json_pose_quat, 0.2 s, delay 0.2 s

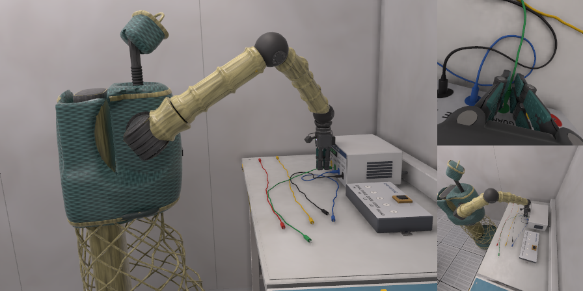R 807 -4 908, -1 0 -100, 17 99 0, 11. Base. Camera 110 -1640 1441, 14 96 -24, 99 -16 -5
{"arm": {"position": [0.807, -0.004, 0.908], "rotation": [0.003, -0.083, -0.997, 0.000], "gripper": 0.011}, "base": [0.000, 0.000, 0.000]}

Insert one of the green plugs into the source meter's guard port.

{"arm": {"position": [0.817, -0.006, 0.907], "gripper": 0.000}}
